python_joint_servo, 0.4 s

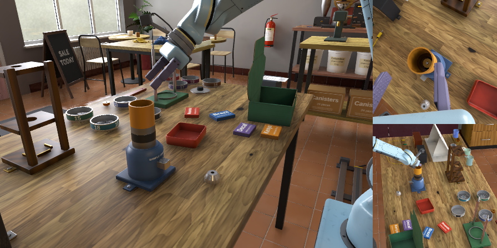R joints 18 14 16 105 37 46 86, 592 60 248, 50 51 -70, 71 -70 -1, 72. Torso joints 409. Camera 181 581 401, 48 -79 -39, -86 -52 -1
arm.servo_j([0.323, 0.253, 0.286, 1.828, 0.644, 0.804, 1.508])
arm.gripper.move(0.072)
torso.move(0.409)

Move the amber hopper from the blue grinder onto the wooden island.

arm.servo_j([0.328, 0.308, 0.323, 1.878, 0.780, 0.697, 1.412])
